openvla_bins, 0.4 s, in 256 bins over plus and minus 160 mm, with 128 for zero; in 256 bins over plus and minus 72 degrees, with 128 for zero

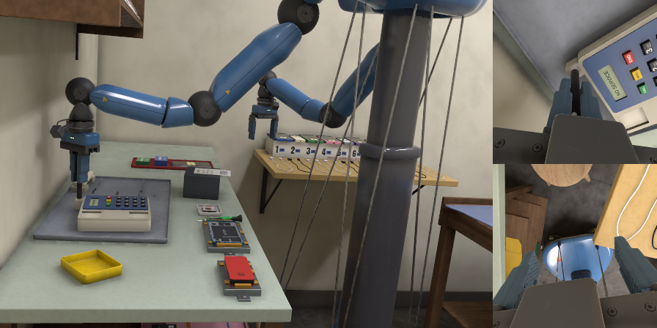R 64 -111 2026, -8 97 21, 82 -5 57, 94. L -439 35 1338, -8 98 20, 86 18 -49, 12. Base. Camera 441, 8 -97 -21

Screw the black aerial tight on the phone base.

128 128 128 128 128 128 255 128 128 128 127 141 131 26 128 128 128
